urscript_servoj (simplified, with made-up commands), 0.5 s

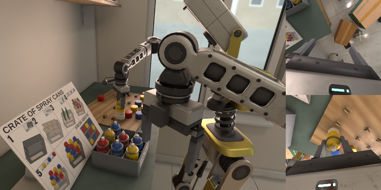R joints 106 47 -120 100 -82 71 27, 455 -240 112, 0 0 -100, 36 -93 0, 46. L joints 121 74 -97 100 -77 110 -118, 386 394 308, 0 0 -100, -57 82 0, 110. Torso joints 469. Base. Camera 496 709 566, -15 -91 -38, -99 14 6
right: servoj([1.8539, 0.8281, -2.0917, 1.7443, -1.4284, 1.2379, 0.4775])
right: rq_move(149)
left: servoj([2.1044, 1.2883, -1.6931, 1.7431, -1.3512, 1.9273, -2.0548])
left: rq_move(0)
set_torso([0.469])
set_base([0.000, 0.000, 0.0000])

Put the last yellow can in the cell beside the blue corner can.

right: servoj([1.9580, 0.6434, -2.0115, 1.7719, -1.3028, 1.3221, 0.6620])
right: rq_move(177)
left: servoj([2.1065, 1.2874, -1.6920, 1.7415, -1.3501, 1.9302, -2.0549])
set_torso([0.468])
set_base([0.000, 0.000, -0.0001])
